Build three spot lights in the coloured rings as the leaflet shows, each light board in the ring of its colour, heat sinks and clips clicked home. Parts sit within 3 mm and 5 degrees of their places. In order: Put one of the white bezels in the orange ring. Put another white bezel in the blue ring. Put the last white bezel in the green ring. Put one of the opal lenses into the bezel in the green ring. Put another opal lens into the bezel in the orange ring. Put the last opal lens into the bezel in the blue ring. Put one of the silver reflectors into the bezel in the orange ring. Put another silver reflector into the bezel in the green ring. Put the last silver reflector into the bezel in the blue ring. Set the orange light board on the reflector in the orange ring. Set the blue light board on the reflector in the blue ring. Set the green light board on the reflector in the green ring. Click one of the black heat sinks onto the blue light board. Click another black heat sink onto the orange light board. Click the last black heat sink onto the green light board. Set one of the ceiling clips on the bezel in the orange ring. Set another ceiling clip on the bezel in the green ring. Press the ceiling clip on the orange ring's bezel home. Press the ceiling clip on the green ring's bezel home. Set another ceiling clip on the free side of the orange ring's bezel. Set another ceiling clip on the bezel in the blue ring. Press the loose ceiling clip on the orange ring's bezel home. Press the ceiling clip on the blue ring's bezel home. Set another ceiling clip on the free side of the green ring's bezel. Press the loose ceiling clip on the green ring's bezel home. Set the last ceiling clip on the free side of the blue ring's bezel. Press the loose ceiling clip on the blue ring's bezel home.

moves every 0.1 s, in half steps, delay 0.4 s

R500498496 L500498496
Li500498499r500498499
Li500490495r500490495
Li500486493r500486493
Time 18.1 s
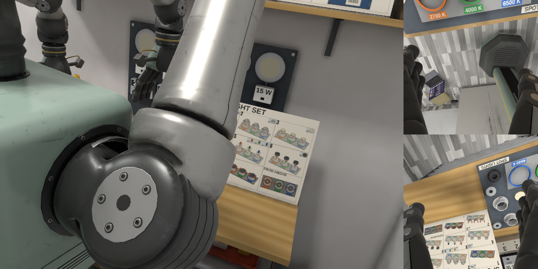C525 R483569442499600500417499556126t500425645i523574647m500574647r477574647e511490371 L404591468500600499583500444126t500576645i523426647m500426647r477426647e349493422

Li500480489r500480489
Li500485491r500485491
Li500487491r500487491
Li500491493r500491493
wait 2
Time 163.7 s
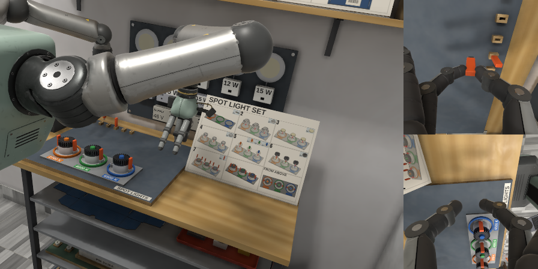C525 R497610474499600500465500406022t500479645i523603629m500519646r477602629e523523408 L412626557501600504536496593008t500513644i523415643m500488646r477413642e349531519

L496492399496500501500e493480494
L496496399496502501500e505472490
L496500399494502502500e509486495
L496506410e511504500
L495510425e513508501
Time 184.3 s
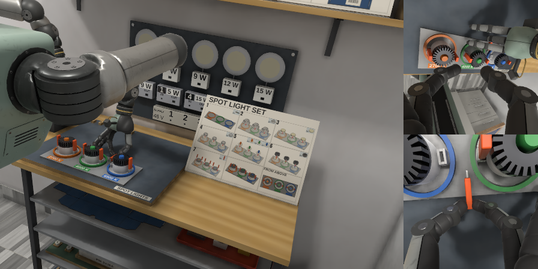C525 R439647508490596473407500536004t500487645i523590639m500508646r477590639e481542472 L397604520541590486590458492026t500523645i523397629m500479646r477398629e295526511

hold
R501498497t500499500m500501500
Rt500499500
Rt500496500m500503500
Rt500496500m500504500
Ri500503497m500505500r500504497
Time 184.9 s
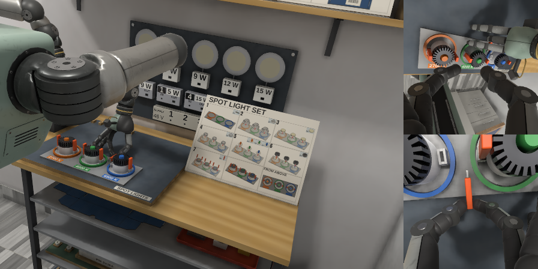C525 R439647508490596473407500536006t500486645i523591639m500510647r477588640e481542472 L397604520541590486590458492026t500523645i523397629m500479646r477398629e295526511

R498498490t500499500i500508494r500509493
R496498484i500510492r500511492
R497498480i500509493r500510493
R497498480i500505496r500506495
R496498484r500503497
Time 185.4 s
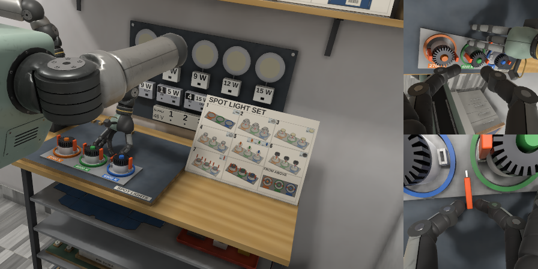C525 R439647508490596473407500536013t500483645i523590639m500513647r477588640e481542472 L397604520541590486590458492026t500523645i523397629m500479646r477398629e295526511

R498500490r500502498
R500500494i500502498
hold
Ri500502498m500501500
Ri500503497
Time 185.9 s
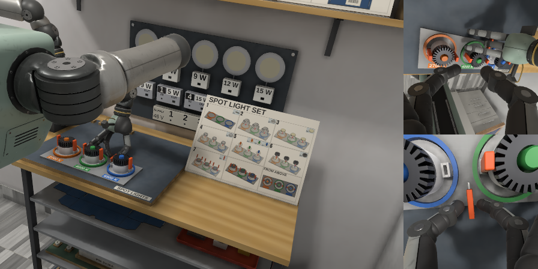C525 R438646504490596473407500536016t500482645i523600631m500516647r477601631e484542470 L397604520541590486590458492026t500523645i523397629m500479646r477398629e295526511

hold
hold
R499500496
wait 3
Rt500503500i500502498m500497500
R501502497t500505500m500495500
hold
Rt500505500i500503497m500495500
Rt500505500m500495500
Rt500505500m500495500
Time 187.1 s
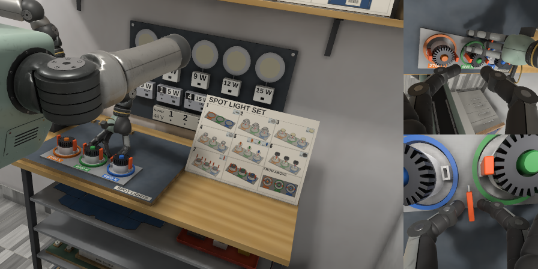C525 R438646503490596473407500536016t500482645i523600632m500516647r477602629e484542470 L397604520541590486590458492026t500523645i523397629m500479646r477398629e295526511

Rt500501499m500498499
Rt500504498i500502498m500493497r500498502
R499500498t500508496i500499501m500487493r500495505
R499494498t500510495i500496503m500484492r500494505
R500484500t500508496i500494504m500488494r500494505e496484500
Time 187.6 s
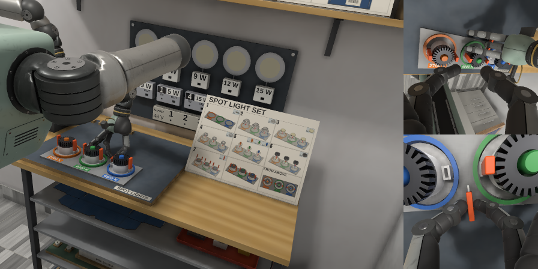C525 R438646503490596473407500536005t500487645i523599632m500510647r477602629e484542470 L397604520541590486590458492026t500523645i523397629m500479646r477398629e295526511

R504474505t500505498i500494504m500493497r500494505e496480500
R507468512t500504499i500493504m500494498r500493505
R508468514i500493504
R505480509i500494504r500497502
Ri500495503r500497502
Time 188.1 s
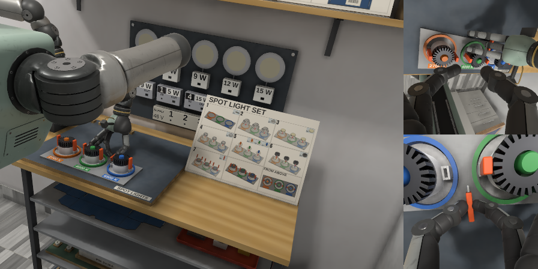C525 R437646503490596473407500536003t500488644i523596635m500508646r477598634e484540470 L397605520541590486590458492026t500523645i523397629m500479646r477398629e295526511

hold
hold
R501482497503494503500
R502464499509484507500
R502456499519472512500
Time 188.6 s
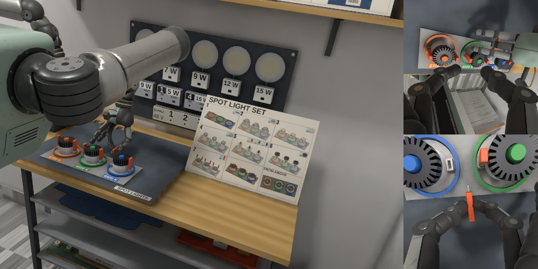C525 R439639506490596473407500536004t500488644i523586641m500509646r477590639e483537470 L397604520541590486590458492026t500523645i523397629m500479646r477398629e295526511

R502456499528462517500
R500458500534454521500m500492497
R500462500535450523500t500506498i500498501m500491496r500499501e557478448
R502468499535450523500t500507497i500497502m500489495r500498501e553486448
R503472501536448523500t500508497i500496502m500488495e554496445
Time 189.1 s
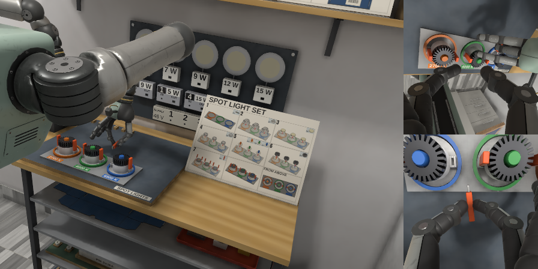C525 R439635507488597477404495528004t500488645i523584642m500509646r477588640e487533466 L397604520541590486590458492026t500523645i523397629m500479646r477398629e295526511

R503474501535450523500m500486494r500500499e552504446
R501474504535450523500t500509496m500485493r500498501
R501476502536448523500i500498501r500496502
R501478502536448523500r500494503 L503498497
R501478504536448523500 L517492494
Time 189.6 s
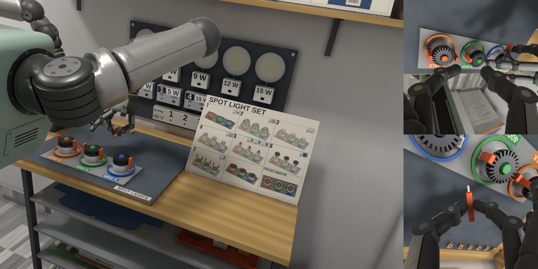C525 R438624508472596502408473473003t500488644i523581644m500509646r477586642e503528452 L397604520541590486590458492026t500523645i523397629m500479646r477398629e295526511

R501480504537448524500t500508497i500499500m500487494r500496502 L534484489
R501482504535450523500t500507497m500489495r500496501 L554478486
R501484504535450523500t500506498m500491496r500497501e512516487 L570476482
R500486504531454520500t500507497m500489495 L582478479501500497500
R500488504528462517500t500503499m500493498r500501500 L586482478
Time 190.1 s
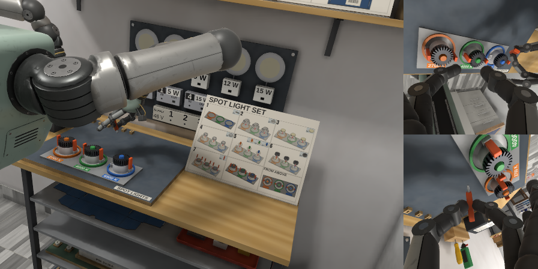C525 R438617509448584514439475425003t500488644i523578645m500509646r477581644e514532439 L398604520541590486590458492026t500523645i523397629m500479646r477398629e296526511

R498494501520472514500i500503499r500503499 L576496480501498497500e571490513
R500498500514482508500i500504498m500493497r500504498 L561510481501498497500
R497498499508490503500i500505498r500504498 L542518486501498497500
Ri500504498 L522520491
L509512496
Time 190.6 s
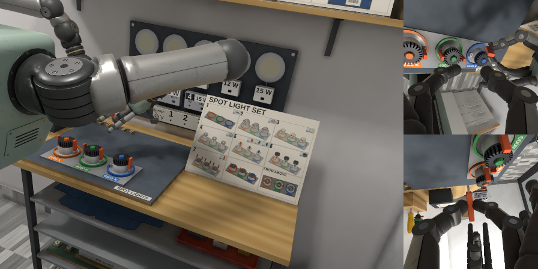C525 R438613511428569510478492403003t500488644i523578645m500509646r477578645e518536435 L416599516542590486590457491026t500523645i523397629m500479646r477398629e313522516

hold
Rt500504498r500502499
hold
hold
hold
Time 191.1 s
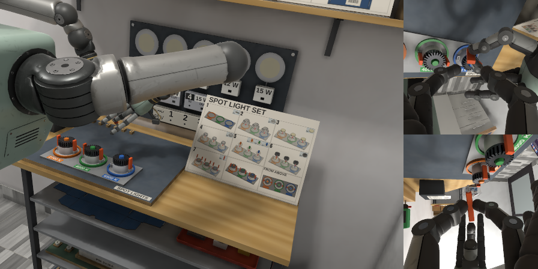C525 R438613511423564507491500400004t500487645i523583643m500509646r477582643e518537436 L429603513543590487590456492026t500523645i523397629m500479646r477398629e323523518

R497498499 L496498500
L493498498
R497498499
R497498499
hold
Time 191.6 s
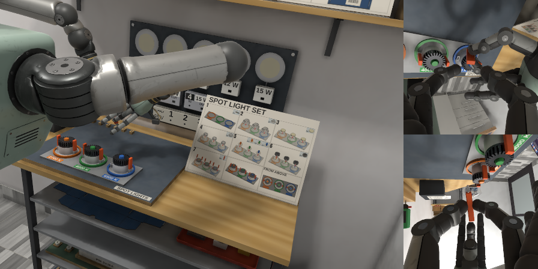C525 R438613511424564507491500400004t500487644i523584642m500509646r477584642e518537436 L429603513543589487589456492026t500523645i523397629m500479646r477398629e323523518

hold
L505508496504506500500t500499500m500502500
L510518494508510503500t500493498i500503503m500512497r500503502
L513524495506508504500t500498499i500500501m500503499r500499500
L511522496t500500501m500498501
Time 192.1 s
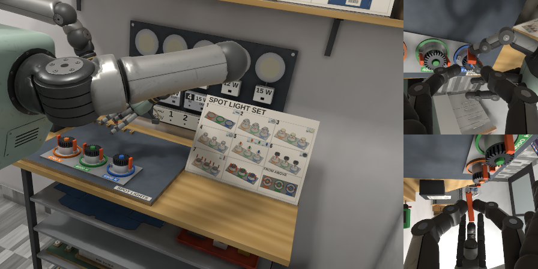C525 R438612511424564507491500400004t500487644i523584642m500509646r477584642e517537436 L428603513543589487589456492026t500523645i523397629m500479646r477398629e323523518

L507516495500502500500t500502501
L503508497i500499499
L499504498m500499500
hold
hold
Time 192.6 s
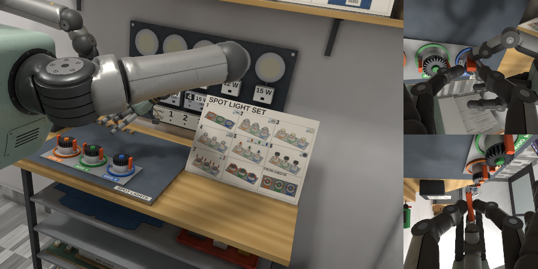C525 R438613511424564507491500400004t500487644i523584642m500509646r477584642e517537436 L431608512540591488590458486020t500520644i523398630m500483646r477397629e328524519

hold
L499498498t500497500m500503500
L499500498t500495500m500505500
hold
Lt500495500m500505500
Lt500495500m500505500
Lt500495500m500505500
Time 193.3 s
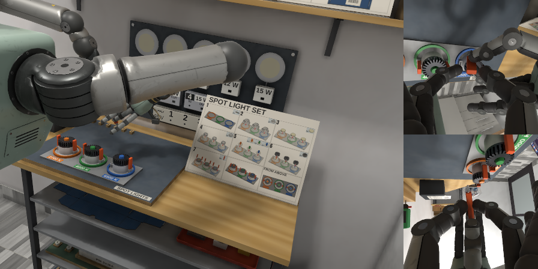C525 R438612511424564507491500400004t500487644i523584642m500509646r477584642e518537436 L432609512540591488590458485020t500520645i523399630m500482647r477397629e329525519

Lt500497499i500499499m500506498r500501501
Lt500490495i500501501m500518491r500505504
Rt500503499m500495498 Lt500482491i500504504m500528484r500506505
R499498498t500501500m500498500 Lt500480490i500507506m500530483r500506505
Rt500499500m500501500 Lt500480490i500508506r500506505
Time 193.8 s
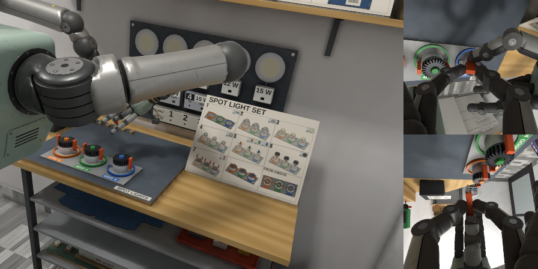C525 R438613511424564507491500400004t500487644i523584642m500509646r477584642e517537436 L432609512540591488590458485011t500515645i523399630m500486647r477397629e329525519

Lr500506505
R499498498t500499500 Li500506504r500507505
Rt500499500m500501500 Li500506504r500507504
Rt500497500m500503500 Li500506504r500505504
Rt500493500i500506496m500508500r500506496 Li500505503r500506504
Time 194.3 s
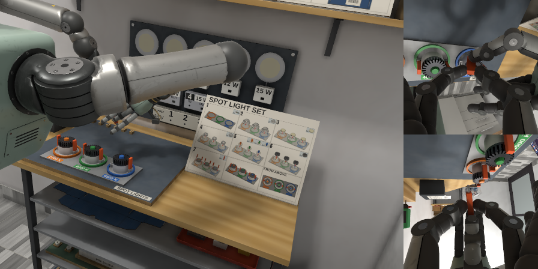C525 R438612511424564507491500400005t500487645i523584642m500510647r477584642e518537436 L432609512540591488590458485008t500514644i523405636m500488646r477404635e329525519

R501498497i500512492r500512493 Lr500506503
R509494496t500496500i500513492r500514491 Li500502501r500502501
R521490492i500510493r500511492 Li500502501r500501500
R535484485499500498500i500508494r500506494 Li500502501r500503501
R548480475499502496500 L499496496500498500500
